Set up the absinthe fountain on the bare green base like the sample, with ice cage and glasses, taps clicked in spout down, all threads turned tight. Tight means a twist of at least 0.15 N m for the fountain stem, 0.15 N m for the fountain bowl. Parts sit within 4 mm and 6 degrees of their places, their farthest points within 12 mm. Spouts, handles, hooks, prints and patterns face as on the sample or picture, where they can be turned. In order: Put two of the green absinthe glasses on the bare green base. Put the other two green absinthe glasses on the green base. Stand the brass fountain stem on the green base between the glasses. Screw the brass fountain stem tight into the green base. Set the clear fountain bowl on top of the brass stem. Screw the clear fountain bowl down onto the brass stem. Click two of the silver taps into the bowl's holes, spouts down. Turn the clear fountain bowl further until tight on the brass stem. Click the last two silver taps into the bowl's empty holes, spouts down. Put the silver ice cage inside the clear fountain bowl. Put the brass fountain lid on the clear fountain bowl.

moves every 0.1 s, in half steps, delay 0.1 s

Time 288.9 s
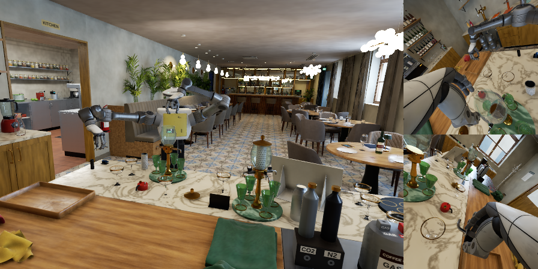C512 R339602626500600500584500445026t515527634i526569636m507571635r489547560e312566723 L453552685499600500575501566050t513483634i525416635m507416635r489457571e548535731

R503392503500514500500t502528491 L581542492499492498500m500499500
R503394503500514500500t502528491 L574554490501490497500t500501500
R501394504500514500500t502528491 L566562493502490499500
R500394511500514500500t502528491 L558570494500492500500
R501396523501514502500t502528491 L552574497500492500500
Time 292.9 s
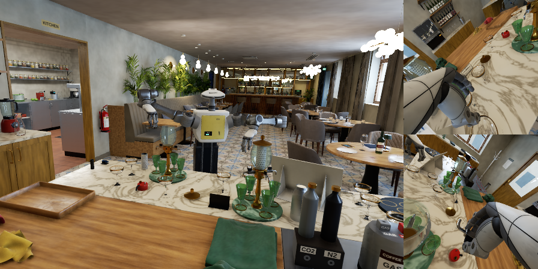C512 R424572651500600500560500420026t515527634i526569636m507571635r489547560e384541753 L590612661500600500558500581051t513483634i525415635m507415635r489457571e669571739

Rt501527491 B527563501
Rt501527491 B526561501
Rt501527491 B524558501
Rt501527492 B523554501
Rt501527492 B521550501
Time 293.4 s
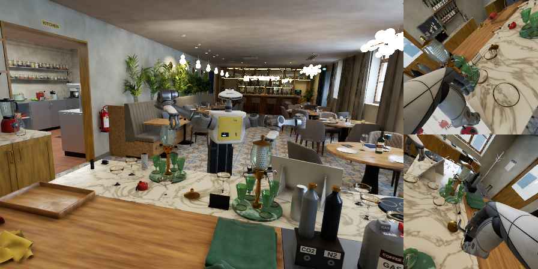C512 R461572644499600500561501421026t515527634i526569636m507571635r489547560e421541746 L627612655500600501558500581051t513483634i525415635m507415635r489457571e706571733

Rt501527491 B519545501
Rt501528491 B517540501
Rt501528491 B515535500
Rt501527491 B512529500
Rt501527491 B510523500
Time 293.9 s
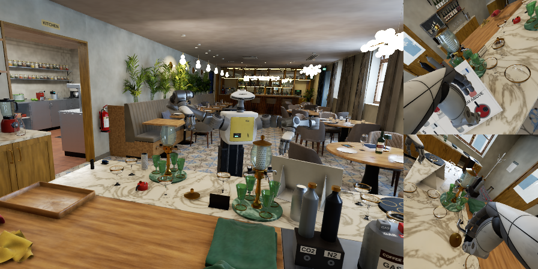C512 R485572639499600500561501421026t515527634i526569636m507571635r489547560e446540741 L651612650500600500558500581051t513483634i525415635m507415635r489457571e731571729

Rt501527491 B507517501
Rt501527491 B504510500
Rt501527492 B502504500
Rt501527492
Rt501527492
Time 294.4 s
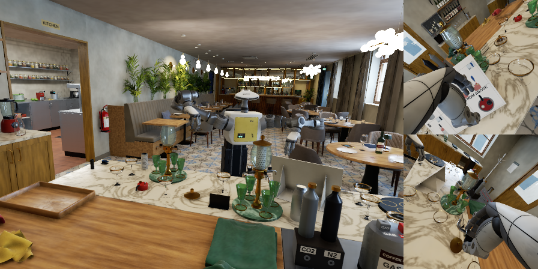C512 R492572638499600500561500421026t515527634i526569636m507571635r489547560e455540739 L658612649500600500558500582051t513483634i525415635m507415635r489457571e740571727

Rt501527491
Rt501528491
Rt501528491
Rt501527491
Rt500527491
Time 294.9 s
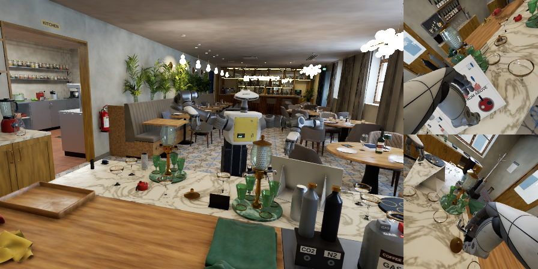C512 R492572638500600500561500421026t515527634i526569636m507571635r489547560e455541739 L658612649500600500558500582051t513483634i525415635m507415635r489457571e740571727

Rt500527491
Rt500527491
Rt500527492 L505500502
Rt500527492 L521506498
Rt500527492 L538514494500498500500
Rt500528491 L562524489500494500500
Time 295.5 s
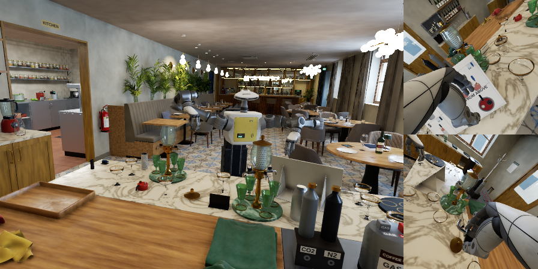C512 R492572638500600500561500421026t515527634i526569636m507571635r489547560e455541739 L659613649500600500558500582051t513483634i525415635m507415635r489457571e740571728

Rt500528491 L581534483500492500500
Rt500528491 L591538481500492500500
Rt500528491 L595540480500490500500
Rt500528491 L597540479498488501500
Rt500528491 L597540479497488499500
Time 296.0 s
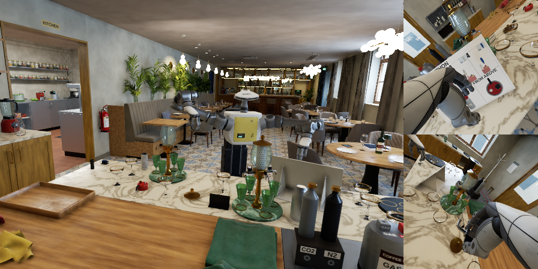C512 R492572638500600500561500421026t515527634i526569636m507571635r489547560e455541739 L678621644500600501553499585051t513483634i525415635m507415635r489457571e745575737

Rt500528491 L595540480499488498500
Rt500528491 L597540479500486500500e506508510
Rt500528491 L596540477500486500500
Rt500528491 L594538478499486498500
Rt500528491 L594540478497486499500
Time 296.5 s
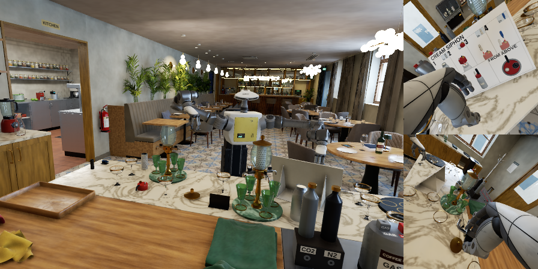C512 R492572638500600500561500421026t515527634i526569636m507571635r489547560e455541739 L707633637499600501541500591051t513483634i525415635m507415635r489457571e748578742

Rt500528491 L595540480497488499500
Rt500528491 L595540480499488498500
Rt500528491 L595540480499488498500
Rt500528491 L594540478499488498500
Rt500528491 L594540478499490498500
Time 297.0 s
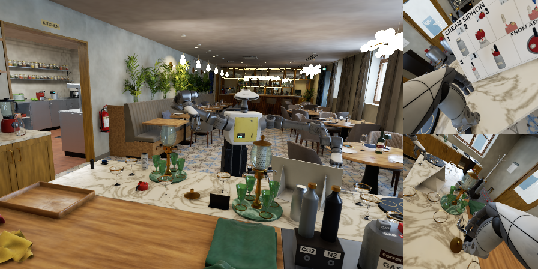C512 R492572638500600500561500421026t515527634i526569636m507571635r489547560e455541739 L733645630499600500530500595051t513483634i525415635m507415635r489457571e747584741

Rt500528491 L586544479499492498500e479526463
Rt500528491 L574548482499492498500e476526460
Rt500528491 L549546487
Rt500528491 L524540495
Rt500528491m500488495 L506522500
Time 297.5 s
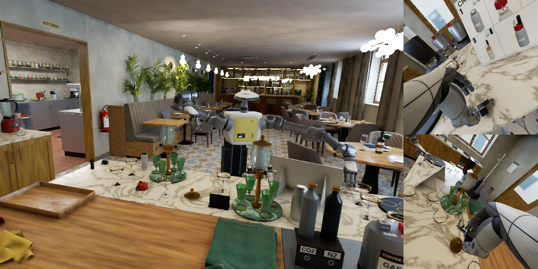C512 R492572638499600500561500421026t515527634i526569636m507571635r489547560e455541739 L754658625499600501523500597051t513483634i525415635m507415635r489457571e742591732

Rt500528491
Rt500528491
Rt500528491
Rt500528491
Rt500528491 L501498502
Rt500528491
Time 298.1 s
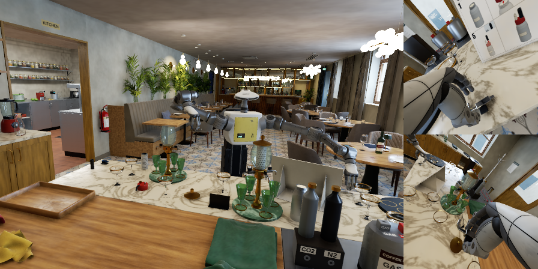C512 R492572638499600500561500421026t515527634i526569636m508571635r489547560e455541739 L755661624500600500523500597051t513483634i525415635m507415635r489457571e741593731

Rt500528491 L498506505
Rt500528491 L497514508498504501500
Rt500528491 L498526507
Rt500528491 L500534506500504500500
Rt500528491 L498534505
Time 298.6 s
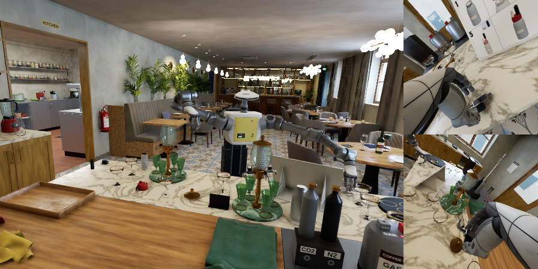C512 R492572638500600500561500421026t515527634i526569636m508571635r489547560e455541739 L755665625500600500525500597051t513483634i525415635m507415635r489457571e741595732

Rt500528491 L497526503
Rt500528491 L499518503
Rt500528491 L501512502
Rt500528491 L501506502
Rt500528491 L499502503
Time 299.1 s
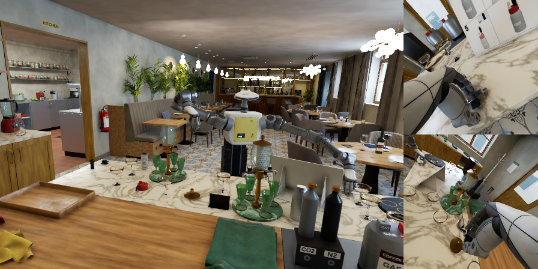C512 R492572638500600500561500421026t515527634i526569636m508571635r489547560e455541739 L755671626500600500526500596051t513483634i525415635m507415635r489457571e739599730

Rt500528491
Rt500528491
Rt500528491 Lt500498500i500501500m500501500
Rt500528491 Lt501495500i500505500m500505500
Rt500528491
Rt500528491 Lt501495500i500504500
Rt500528491 Lt501496500i500504500m500505500
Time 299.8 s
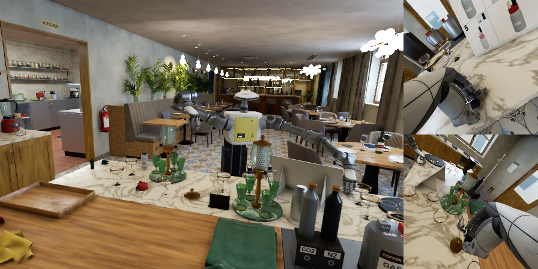C512 R492572638500600500561500421026t515527634i526569636m508571635r489547560e455541739 L755672626500600500526500596044t514480634i525420635m507420635r489457571e739599730

Rt500528491 Lt501496500i500504500
Rt500528491 Lt501496500i500504500m500505500
Rt500528491 Lt501495500i500504500m500505500
Rt500528491 Lt501495500i500504500m500505500
Rt500528491 Lt501495500i500504500m500505500
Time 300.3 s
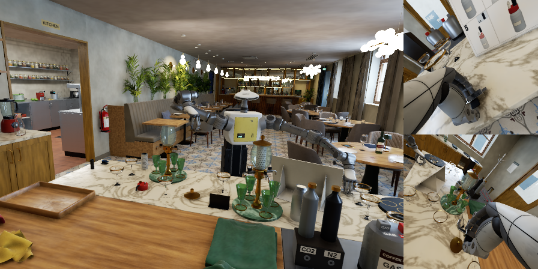C512 R492572638500600500561500421026t515527634i526569636m508571635r489547560e455541739 L755671626500600500526500596035t514477634i525425635m507426635r489457571e739599730

Rt500528491 Lt501494500i500504500m500505500
Rt500528491 Lt501494500i500504500m500505500
Rt500528491 Lt500498500i500504500m501500500
Rt500528491 Lt501492499i500502500m500502499
Rt500528491 Lt502482496i499505498m500507497r500499498
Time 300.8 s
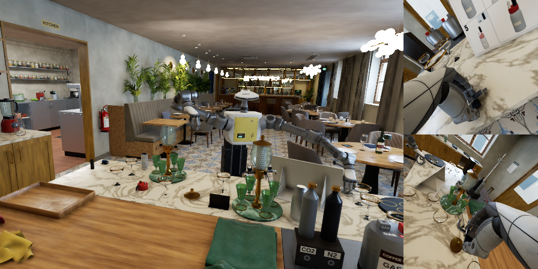C512 R492572638500600500561500421026t515527634i526569636m508571635r489547560e455541739 L755671626500600500526500596030t514476635i525430636m507430636r489457571e739599730

Rt500528491 Lt503473492i499510497m499512495r500500497
Rt500528491 Lt503472491i498511496m499512495r500500497
Rt500528491 Lt503472491i499513496m499514494r500500497
Rt501528491 Lt503473492i498513496r500500497
Rt501528491 Lt503473492m499514495r500500497
Rt501528491 Lt503473492r500500497
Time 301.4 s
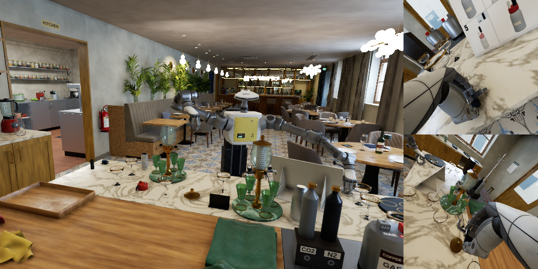C512 R492572638500600500561500421026t515527634i526569636m508571635r489547560e455541739 L755671626500600500526500596026t515473634i526430635m507431635r489456567e739599730

Rt501528491 L501496502t503473492r500499497
R496498501t501528491 L501480502t502473491r500499497
R492498501t501528491 L496460501t502473491r500499497
R486498501t501528491 L477438502t502473491r500499498
R479498502t501528491 L457428504t502473492e518458519
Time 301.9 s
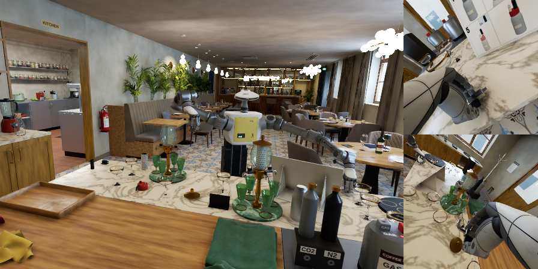C512 R491572637499600500561501421026t515527634i526569636m508571635r489547560e455541739 L755668625500600500526500596026t515473634i525430635m506431636r489456562e740597731

R474498499t501528491 L429438506t502473492r500498499e517460521
R468498495t501528491 L409454508t502473492e513470516
R463498493t501528491 L399460505500498500500t502473492
R461498494t501528491 L399462505t502473492
R462498496t501528491 L399462505t502473492
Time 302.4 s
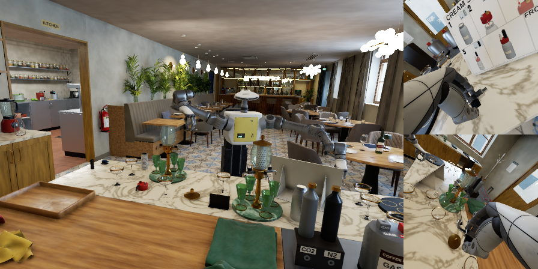C512 R483572636500600500561500421026t515527634i526569636m508571635r489547560e455541739 L735653626501600500526500597026t515473634i525430635m506431636r489453560e745587737

R467498498t501528491 L397460506t502473492
R473498498t501528491 L400460507499498503500t502473492
R478498498t501528491 L400462507t502473492
R485498500t501528491 L400464507t502473492
R492496501t501528491 L402462506500500500500t501473492e484490465
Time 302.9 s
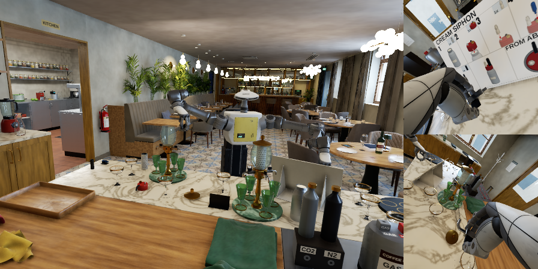C512 R475572634500600500561500421026t515527634i526569636m508571635r489547560e455541737 L707643628500600499524501597026t515473634i525430635m506431636r489453560e744586736

Rt501528491e500502494 L405462505t501473492e481492462
Rt501528491 L410464505t501473492e478498461
R501498504t501528491 L431472505t501473492
Rt501528491 L453482506501500502500t501473492
Rt501528491 L477490502t501473492
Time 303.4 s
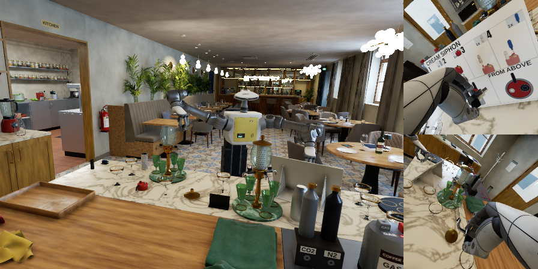C512 R473572634500600500561500421026t515527634i526569636m508571635r489547560e455542737 L682634629501600499524501597026t515473634i525430635m506431636r489453560e740584727

Rt501528491 L494496502t501473492
Rt501528491 Lt501473492m500514494
Rt501528491 Lt501473492
Rt501528491 L501498504t501473492
Rt501528491 Lt501473492 B497496500
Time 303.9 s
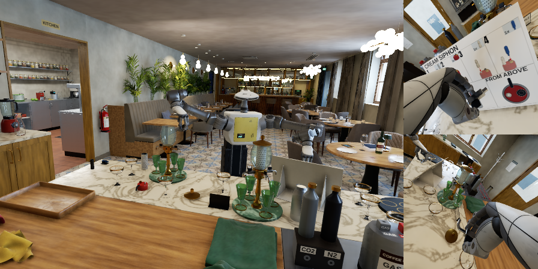C512 R473572634500600500561500421026t515527634i526569636m508571635r489547560e455542737 L679632629500600499524501597026t515473634i525430635m507431635r489453560e739584726

Rt501528491 Lt501473492 B493490500
Rt501528491 Lt501473492 B487482500
R494498507499500498500t501528491 Lt501473492 B482475500
Rt501528491 Lt501473492 B477468500
Rt501528491 Lt501473492 B473462500
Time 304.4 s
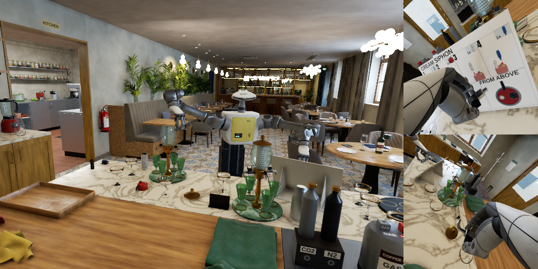C512 R466572638499600500561501421026t515527634i526569636m508571635r489547560e447542741 L672633632500600500524501597026t515473634i525430635m507431635r489453560e731584729

Rt501528491 Lt501473492 B469456500
Rt501528491 Lt501473492 B467452500
Rt501528491 Lt501473492 B464449500
Rt501528491 Lt501473492 B462447500
Rt501528491 Lt501473492 B460445500
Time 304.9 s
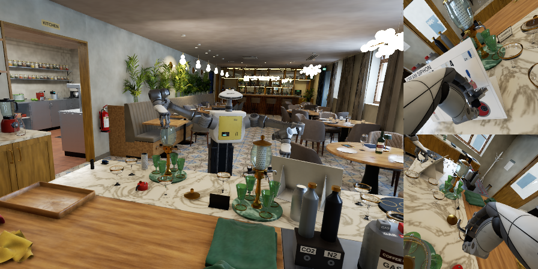C512 R438572649500600500561500421026t515527634i526569636m508571635r489547560e419542752 L643632644500600500524501597026t515473634i525430635m507431635r489453560e703584741

Rt501528491 Lt500473492i499512497 B460444500
Rt502528491 Lt500473492 B461444500
Rt502528491 Lt500473492 B462445500
Rt502528491 Lt500473492 B463448500
Rt502528491 Lt500473492 B465451500
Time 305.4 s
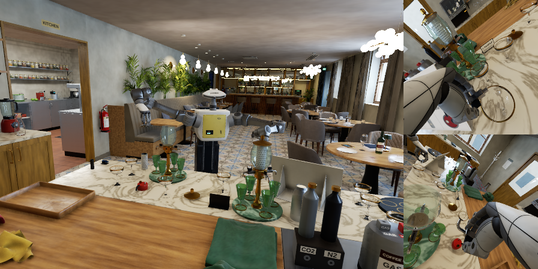C512 R403572664500600500561500421026t515527634i526569636m508571635r489547560e385542767 L609632659500600499524501597026t515473634i526430635m507431635r489453560e669584755

Rt502528491 Lt501473492 B468456500
Rt502528491 Lt501473492 B472461500
Rt502528491 Lt501473492i498512496 B476466499
Rt502528491 Lt501473492 B481473500
Rt502528491 Lt501473492 B486480500
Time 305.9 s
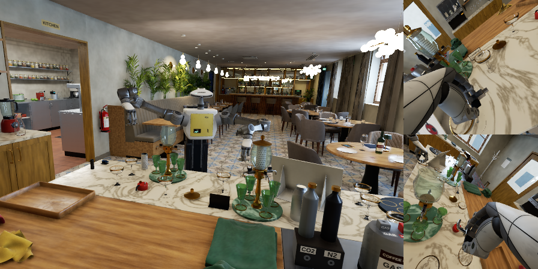C512 R376572675500600500561500421026t515527634i526569636m508571635r489547560e358542778 L582632670500600499524501597026t515473634i526430635m507431635r489453560e642584766

Rt502528491 Lt501473492 B491487500
Rt502528491 Lt501473492
Rt502528491 Lt501473492
Rt502528491 Lt501473492
Rt502528491 Lt501473492
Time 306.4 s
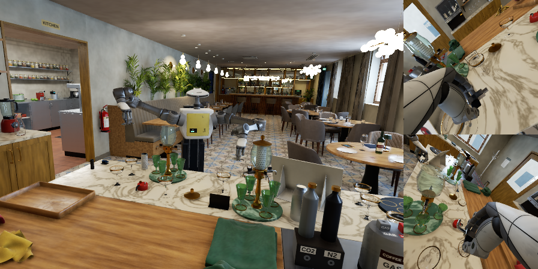C512 R370572678500600500561500421026t515527634i526569636m508571635r489547560e352542781 L576632672500600499524501597026t515473634i526430635m507431635r489453560e636584769

Rt502528491 Lt501473492
Rt502528491 Lt501473492
Rt502528491 Lt501473492
Rt502528491 Lt501473492
Rt502528491 Lt501473492
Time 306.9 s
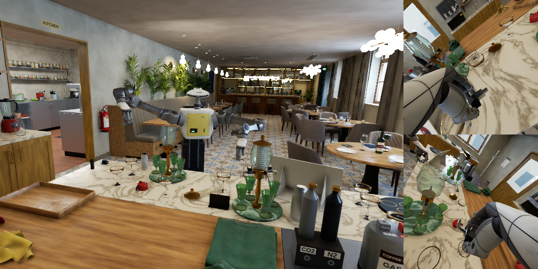C512 R370572678500600500561500421026t515527634i526569636m508571635r489547560e352542781 L575632672500600499524501597026t515473634i526430635m507431635r489453560e636584769

Rt502528491 Lt501473492
R503498503t502528491 L499498503t501473492
R513506499505506496500t502528491 L485494506503498501500t501473492
R525518492513516490500t502528491 L466492511508494503500t501473492
R537528484522526485500t502528491 L444488516514490508500t501473492
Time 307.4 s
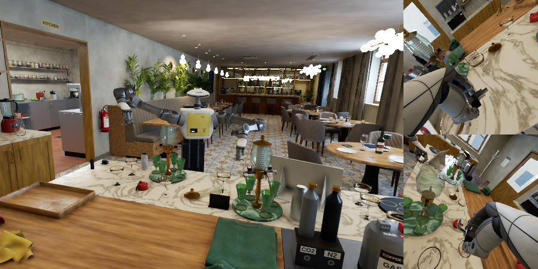C512 R371573677501600502560501420026t515527634i526569636m508571635r489547560e352542780 L574632673500600500523500597026t515473634i526430635m507431635r489453560e635584768

R546536480529534480500t502528491 L426486518520486512500t501473492
R546538480534540476500t502528491 L416484520526480516500t501473492
R544538481537544473500t502528491 L410482522530476516500t501473492
R541534484537546473500t502528491 L408482523533474519500t501473492
R540534487537544473500t502528491 L411484524536472520500t501473492e448488445
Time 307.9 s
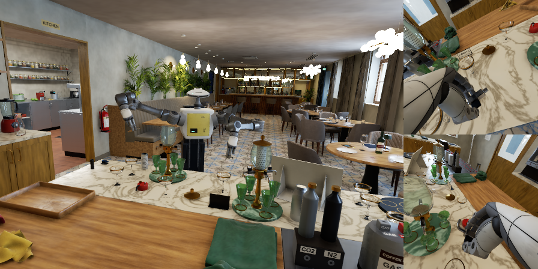C512 R383583672526593525532516407026t515527634i526569636m508571635r489547560e353547769 L554629678487597519509482598026t515473634i526430635m507431635r489453560e626583757

R538532487537544475500t502528491 L413484524538472521500t501473492
R536532488537544475500t502528491 L411484524539470523500t501473492
R534532489537544473500t502528491 L411486524541468523500t501473492
R534532489537546473500t502528491 L413486524542468524500t501473492
R533530491537546475500t502528491 L413488524542468524500t501473492
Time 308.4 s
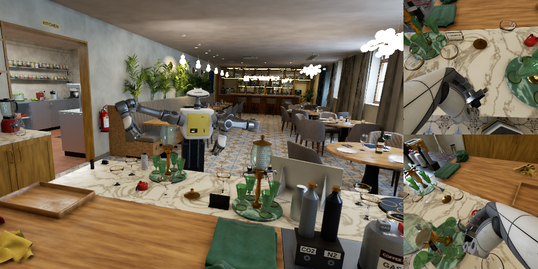C512 R394592668561570537501546411026t515527634i526569636m508571635r489547560e354551761 L527625685459579545489447584026t515473634i526430635m507431635r489453560e613582744

R534532493537544475500t502528491 L411488526544468524500t501473492
R536532492537544473500t502528491 L412488528544468524500t501473492
R536532492537546473500t502528491 L412488528542466524500t501473492
R536532494537544473500t502528491 L412490528539468523500t501473492
R539532495539544474500t502528491 L410490529539470523500t501473492
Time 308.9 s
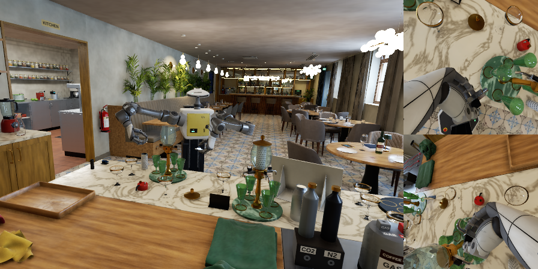C512 R405600665589539524483576437026t515527634i526569636m508571635r489547560e354555759 L501620692429546553484415550026t515473634i526430635m507431635r489453560e601588737

R543534496539544474500t502528491 L408488529537470522500t501473492e463530487
R546534497537544473500t503528491 L408490529534472521500t501473492e463530489
R551534497537546473500t503528491 L408490529531476520500t501473492
R557536497537544475500t503528492m498488495 L409492525528478517500t501473492
R566536500535540475500t503528492 L410496518523480515500t501473492
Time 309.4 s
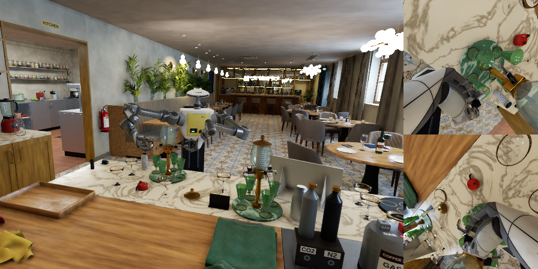C512 R417609661599510492488596476026t515527634i526569636m508571635r489547560e353557758 L474617699410513542493401515026t515473634i526430635m507431635r489453560e591597734

R572534502531536479500t503528492e507508480 L414500512517484511500t501473492m499514493
R563522503519522488500t503528491 L431502505509490507500t501473492
R550510506t503528491 L451504502503496503500t501473492
R528502506t502528491 L475502501t501473492
R510498505t502528491 Lt501473492
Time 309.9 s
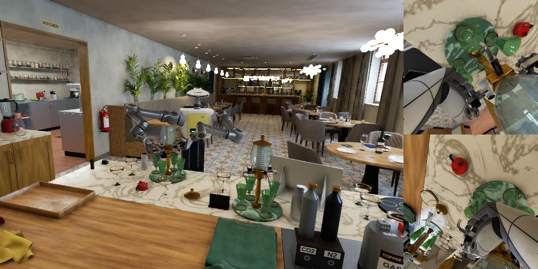C512 R433617660595500468500600500026t515527634i526569636m506571635r489547560e355559755 L453616701405500532500400499026t515473634i526431635m508431635r489453560e578602730

Rt502528491 Lt501473492
Rt502528491 Lt501473492
Rt502528491 Lt501473492
Rt502528491 Lt501473492
Rt502528491 Lt501473492m498514494
Rt502528491 Lt501473492
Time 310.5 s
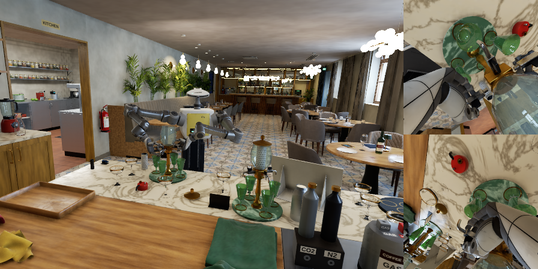C512 R434617660595500468500600500026t515527634i526569636m506571635r489547560e355559754 L452616701405500532500400500026t515473634i526431635m508431635r489453560e577602730

Rt502528491 Lt501473492
Rt502528491 Lt501473492
Rt502528491m500488495 Lt501473492
R503498501t502528491 Lt501473492
Rt502528491 Lt501473492
Rt502528491 Lt501473492
R501496504500502500500t502528491 Lt501473492
Rt502528491 Lt501473492
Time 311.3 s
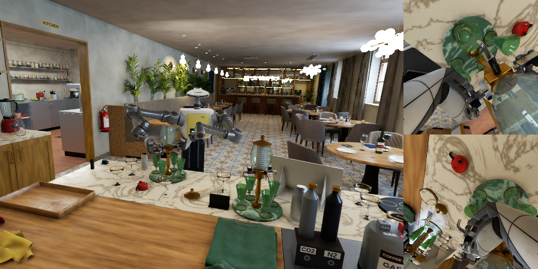C512 R434617660595500468500600500026t515527634i526569636m507571635r489547560e355559754 L452616701405500532500400500026t515473634i525430635m506431635r489453560e577602730

R502498506502500499500t502528491 L503500501497502499500t500473492
R504498509506502500500t502528491 L503500497496504500500t500473492
R503500512510504498500t502528491 L502500495495506498500t500473492
R501500514510506498500t502528491 L502500495495506498500t500473492
R501498513508504499500t502528491 L503500497495504498500t500473492
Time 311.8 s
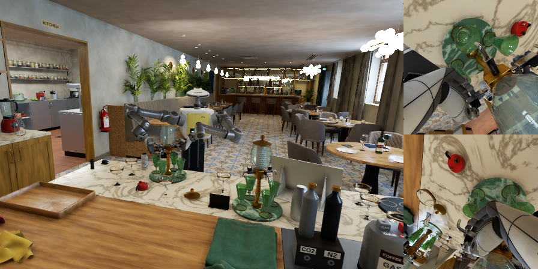C512 R434617661594501466501600504026t515527634i526569636m507571635r489547560e355559755 L453617700406502535499400502026t515473634i525430635m506431635r489453560e576601730

R501496508506502498500t502528491 L502500499495502498500t500473492
R502498506t502528491 L502500499t500473492
Rt502528491 Lt500473492
Rt502528491 Lt500473492
Rt502528491 Lt500473492m500513495
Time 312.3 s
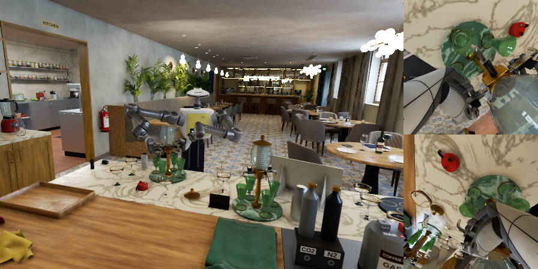C512 R434617662593501464502600509026t515527634i526569636m507571635r489547560e354558756 L453618699407504537498400505026t515473634i525430635m506431635r489453560e575600729

Rt502528491 Lt500473492
Rt502528491 Lt500473492
Rt502528491 Lt499473492
Rt502528491 Lt499473492
R503498503499498498500t502528491 L501496504499498503500t499473492
Rt502528491 L501496504500498504500t499473492
